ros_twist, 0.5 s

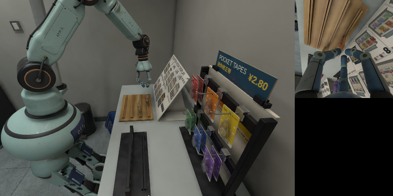R 427 233 134, 8 -21 -98, 100 -1 8, 11, tips 0 -16 147, 10 6 146, -10 6 147. Base. Camera 400 -563 530, 3 85 -53, 100 -5 -2

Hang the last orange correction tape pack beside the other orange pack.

twist: {linear: {x: 0.002, y: -0.010, z: -0.049}, angular: {x: 0.00, y: 0.01, z: 0.01}}
gripper: {position: 0.018}
thumb: {thumb_x: 0.000, thumb_y: 0.000, thumb_z: 0.000}
index: {index_x: 0.000, index_y: 0.000, index_z: 0.000}
middle: {middle_x: 0.000, middle_y: 0.000, middle_z: 0.000}
cmd_vel: {linear: {x: 0.000, y: 0.000}, angular: {z: 0.000}}
